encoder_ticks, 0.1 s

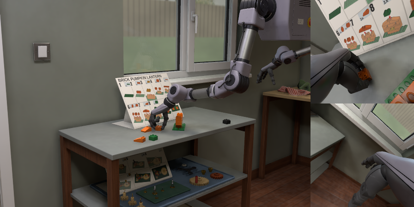R joints -41 68 124 17 -40 54, 364 -428 198, 0 0 -100, 100 0 0, 96, tips 15 -12 123, 26 105 124, 5 106 125, -16 106 122, -40 102 103. L joints -4 16 81 -6 -45 37, 445 433 19, 1 0 -100, -88 -48 -1, 25, tips 14 -27 124, 22 -67 125, 5 -67 125, -11 -40 63, -27 -38 57. Torso joints 657. Base. Camera -910 1601 477, 75 -63 -18, -64 -77 0
1581,2817,3455,2247,1598,2657,96,15,-12,123,26,105,124,5,106,125,-16,106,122,-40,102,103,2004,2227,2966,1979,1539,2473,25,14,-27,124,22,-67,125,5,-67,125,-11,-40,63,-27,-38,57,657,0,0,2048

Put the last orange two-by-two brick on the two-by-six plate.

1580,2818,3455,2246,1598,2659,96,15,-12,123,26,105,124,5,106,125,-16,106,122,-40,102,103,2004,2227,2966,1979,1539,2473,10,19,-63,109,20,-46,118,5,-50,117,-11,-40,60,-27,-38,55,657,0,0,2048
